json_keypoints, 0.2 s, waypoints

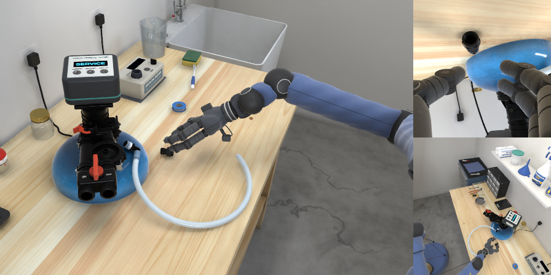R 366 -871 80, 75 -32 -57, 52 83 21, 48, tips 0 -36 177, 15 35 178, -15 35 178. Camera 720 61 869, -35 -71 -62, -92 39 7
{"arm": {"points": [275.5, -832.1, 148.4, 348.3, -899.1, 72.5, 383.4, -842.9, 86.9], "thumb": [0.0, -35.8, 176.9], "index": [15.2, 34.6, 178.0], "middle": [-15.2, 34.6, 178.0]}}

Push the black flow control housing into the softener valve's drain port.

{"arm": {"points": [267.3, -835.7, 129.8, 339.9, -910.9, 61.7, 377.0, -855.3, 73.7], "thumb": [0.0, -35.9, 176.9], "index": [15.2, 34.9, 178.4], "middle": [-15.2, 34.9, 178.4]}}
